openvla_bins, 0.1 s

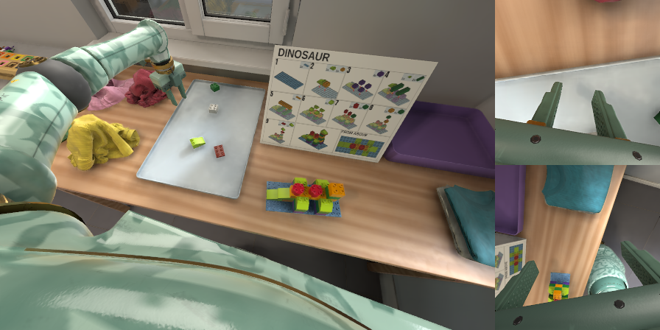R 558 10 167, 0 49 87, 24 85 -47, 110. L -276 -267 663, 1 48 88, 56 -73 39, 41. Base. Camera 507, 0 -48 -87

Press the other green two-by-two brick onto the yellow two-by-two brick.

128 128 128 128 128 128 255 128 128 128 128 128 128 94 128 128 128
